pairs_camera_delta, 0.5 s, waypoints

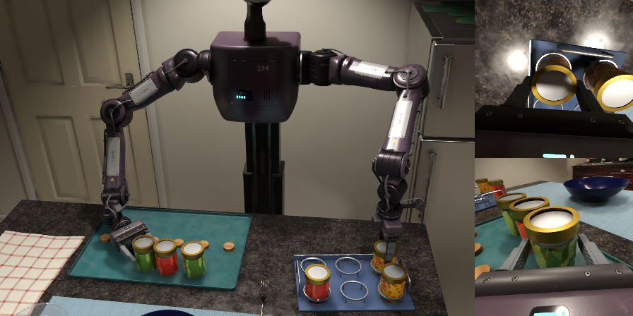R -286 299 1620, 65 52 -55, -75 35 -55, 78. L 435 265 1528, 5 87 50, 2 50 -87, 69. Base. Camera 1101, -4 -87 -49

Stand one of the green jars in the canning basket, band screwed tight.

R: position x=+0 y=+0 z=+0 rotation rx=+0.0 ry=+0.0 rz=+0.0 grip=-27 | L: position x=+0 y=+0 z=+0 rotation rx=-0.1 ry=+0.0 rz=+0.0 grip=+13 | base forward=+0 left=+0 turn_left=+0.0
